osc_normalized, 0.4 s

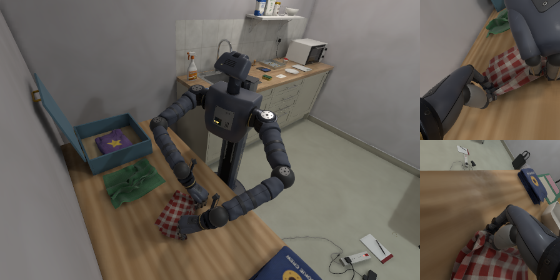R 495 128 833, 3 -9 -100, -24 96 -10, 0, tips 11 37 123, 21 48 125, 3 52 126, -13 47 122, -27 49 109. L 644 171 833, 5 -10 -99, -43 89 -12, 1, tips 16 -37 125, 22 -51 126, 7 -53 127, -12 -47 122, -27 -49 110. Base. Camera 984 444 1690, -67 -40 -62, -57 82 9

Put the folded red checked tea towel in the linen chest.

[0.017, -0.053, 0.202, 0.030, 0.008, -0.011, 1.00, 0.000, 0.000, 0.000, 0.000, 0.000, 0.000, 0.002, -0.010, -0.002, 0.000, 0.000, 0.000, 0.000, 0.000, 0.000, 0.016, -0.064, 0.202, 0.041, 0.021, 0.001, 1.00, 0.000, 0.000, 0.000, 0.000, 0.000, 0.000, 0.000, 0.000, 0.000, 0.000, 0.000, 0.000, 0.000, 0.000, 0.000, 0.000, 0.000, 0.000]
